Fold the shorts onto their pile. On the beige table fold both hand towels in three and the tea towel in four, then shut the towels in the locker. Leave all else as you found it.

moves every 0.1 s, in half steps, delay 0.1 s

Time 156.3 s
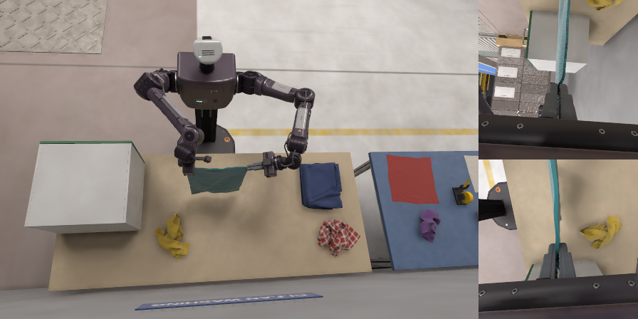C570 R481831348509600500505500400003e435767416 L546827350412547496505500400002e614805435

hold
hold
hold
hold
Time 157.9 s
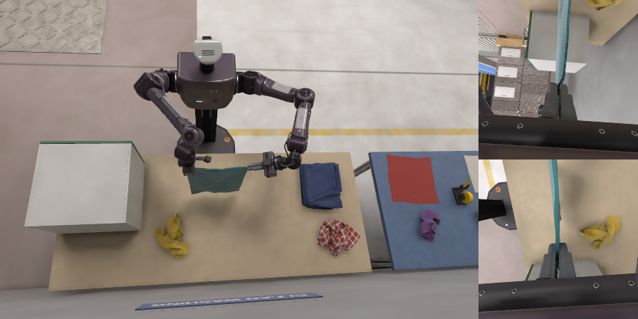C570 R481831347509600500505500400003e435767416 L546827350412547496505500400002e614805435

hold
hold
hold
hold
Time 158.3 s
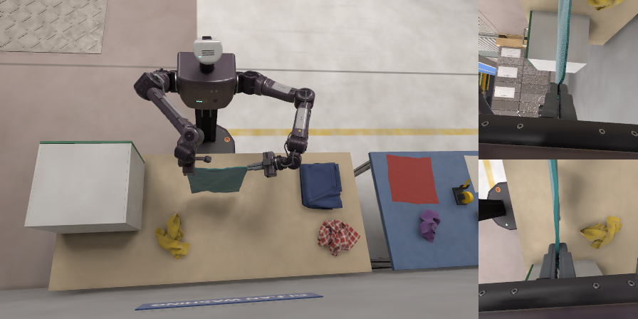C570 R481831347509600500505500400003e435767416 L546827350412547496505500400002e614805435

hold
hold
hold
hold
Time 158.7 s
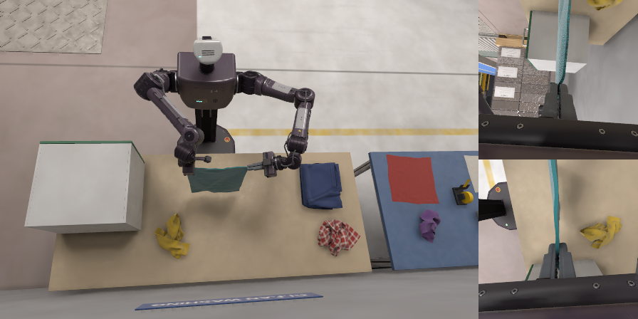C570 R481831347509600500505500400003e435767416 L546827350412547496505500400002e614805435

hold
hold
hold
hold
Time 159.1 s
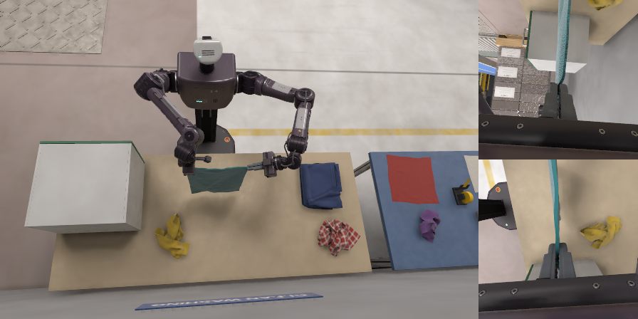C570 R481831347509600500505500400003e435767416 L546827350412547496505500400002e614805435

B501503500
B502509500
B505517500
B507525500
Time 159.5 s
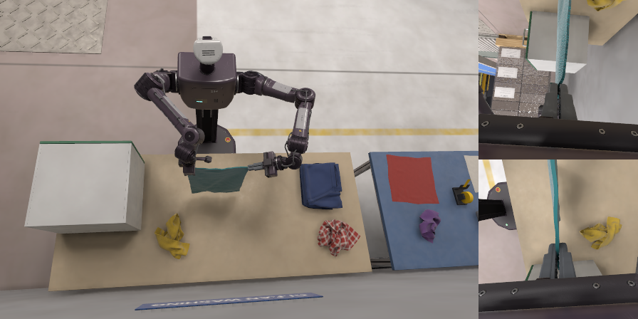C570 R483831347509600500505500400003e437767416 L547827350412547496504500400002e615805435

L508500501 B509533500
B510539499
B512544499
B513548500
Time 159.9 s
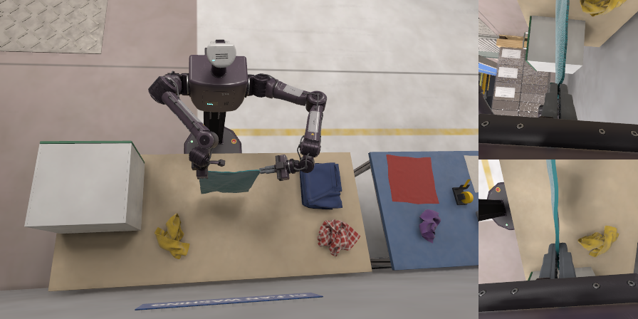C570 R498831344509600500504500400003e451767413 L563827346412547496504500400002e629805432

B514552500
B514554499
B515556499
B515556499
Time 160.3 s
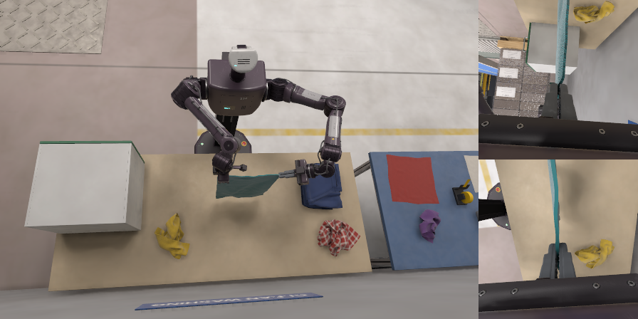C570 R522831339509600500504500400003e474767408 L587827341412547496504500400002e652805427

B515555499
B514553499
B513550500
B512546500
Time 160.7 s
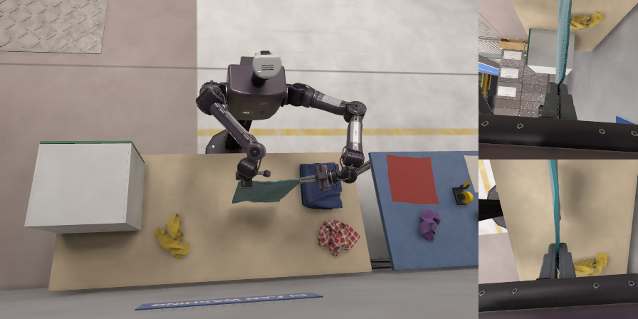C570 R546831333508600500504500400003e498767403 L611827336412547497504500400002e676805421

B511540499
B509534499
B507528500
B506522500
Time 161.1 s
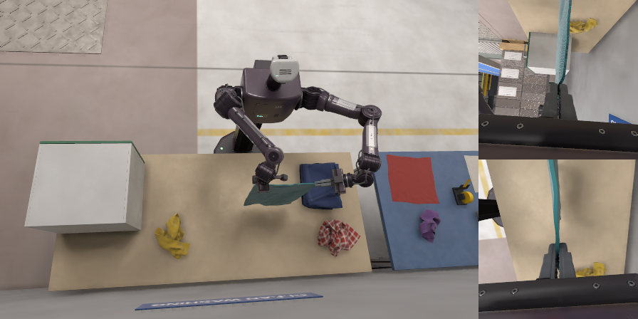C570 R563831330508600500504500400003e515767400 L628827332412547497504500400002e694805417

B504514500
hold
hold
hold
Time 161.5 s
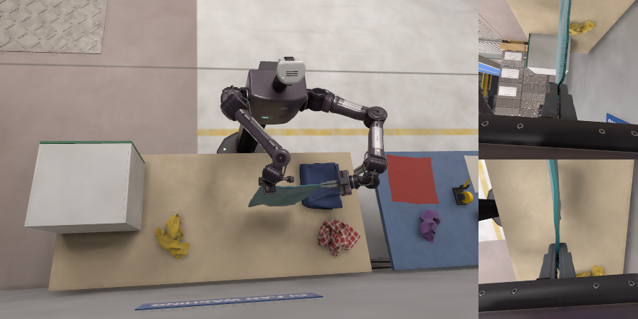C570 R568831329508600500504500400003e522767398 L633827331412547497504500400002e701805416

hold
hold
hold
hold
